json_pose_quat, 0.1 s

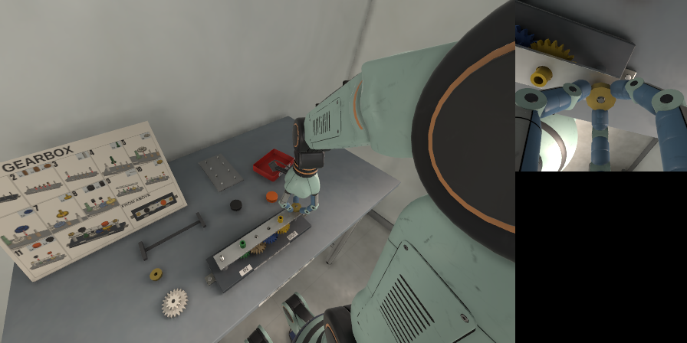R 258 -144 87, 0 -1 -100, -21 -98 0, 23, tips 0 -20 146, 16 9 146, -18 9 146. Base. Camera 46 161 569, 58 -43 -69, -60 -80 0
{"arm": {"position": [0.258, -0.144, 0.087], "rotation": [0.002, 0.994, -0.106, 0.002], "gripper": 0.023, "thumb": [0.000, -0.020, 0.146], "index": [0.016, 0.009, 0.146], "middle": [-0.018, 0.009, 0.146]}, "base": [0.000, 0.000, 0.000]}

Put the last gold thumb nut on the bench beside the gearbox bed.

{"arm": {"position": [0.258, -0.145, 0.087], "rotation": [0.002, 0.992, 0.125, 0.002], "gripper": 0.008, "thumb": [0.000, -0.008, 0.141], "index": [0.001, 0.001, 0.138], "middle": [-0.001, 0.000, 0.138]}}
